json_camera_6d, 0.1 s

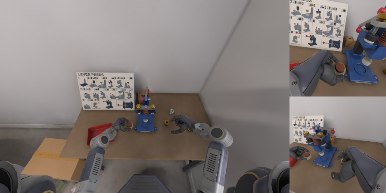R 156 170 623, -64 50 58, 1 -75 67, 29, tips 15 16 124, 15 77 126, 6 43 74, -10 40 66, -21 39 60. L -109 194 742, 65 31 69, 32 71 -62, 27, tips 15 -19 124, 16 -76 125, 6 -45 63, -10 -43 56, -22 -42 51. Base. Head 0 49. Camera 752, 0 -66 -75
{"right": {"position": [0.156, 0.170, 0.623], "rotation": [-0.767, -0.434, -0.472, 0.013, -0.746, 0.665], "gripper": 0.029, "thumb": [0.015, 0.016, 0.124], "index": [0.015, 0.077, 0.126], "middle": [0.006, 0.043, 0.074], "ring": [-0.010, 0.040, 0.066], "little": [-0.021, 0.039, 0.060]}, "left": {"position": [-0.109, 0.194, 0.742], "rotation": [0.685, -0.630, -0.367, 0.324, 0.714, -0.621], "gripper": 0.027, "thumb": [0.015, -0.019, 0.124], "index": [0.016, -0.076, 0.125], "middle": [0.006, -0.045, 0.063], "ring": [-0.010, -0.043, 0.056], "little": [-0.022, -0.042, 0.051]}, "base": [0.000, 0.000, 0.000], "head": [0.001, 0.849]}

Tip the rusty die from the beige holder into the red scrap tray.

{"right": {"position": [0.157, 0.170, 0.623], "rotation": [-0.767, -0.434, -0.472, 0.013, -0.746, 0.665], "gripper": 0.029, "thumb": [0.015, 0.016, 0.124], "index": [0.015, 0.077, 0.126], "middle": [0.006, 0.043, 0.074], "ring": [-0.011, 0.040, 0.065], "little": [-0.020, 0.039, 0.060]}, "left": {"position": [-0.159, 0.192, 0.726], "rotation": [0.779, -0.566, -0.271, 0.306, 0.720, -0.623], "gripper": 0.012, "thumb": [0.017, -0.044, 0.117], "index": [0.018, -0.050, 0.118], "middle": [0.006, -0.045, 0.062], "ring": [-0.010, -0.042, 0.056], "little": [-0.021, -0.042, 0.051]}, "base": [0.000, 0.000, 0.000], "head": [0.001, 0.848]}
